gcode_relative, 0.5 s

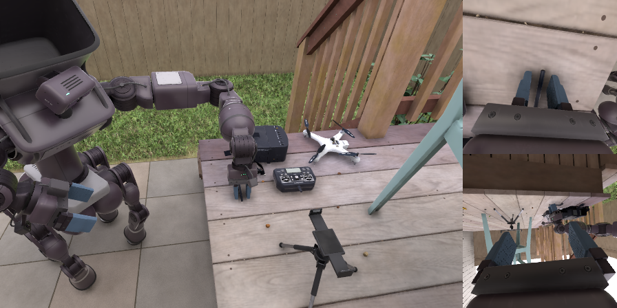R 651 -160 973, 41 65 -64, -88 47 -8, 94. L 817 253 777, 19 -21 -96, -75 -66 0, 30. Camera 1159 -308 1483, -44 64 -63, 81 59 2

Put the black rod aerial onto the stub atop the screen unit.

T1 G91 G1 X0.0 Y-0.1 Z0.0
T2 G91 G1 X-0.4 Y-0.5 Z0.5 A0.1 B0.0 C0.0 S18.7
